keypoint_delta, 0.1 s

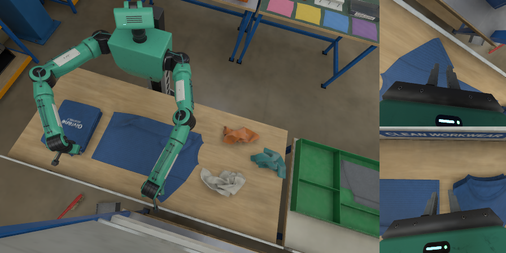R -574 1160 279, 0 100 -1, -100 0 10, 25. L -109 1155 61, -1 100 -2, -100 -1 -9, 19. Base. Camera 2123, 7 93 37, 100 -8 0

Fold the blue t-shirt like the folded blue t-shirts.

R506512503500500507500500493 L501513502497499499506499497 B500500500
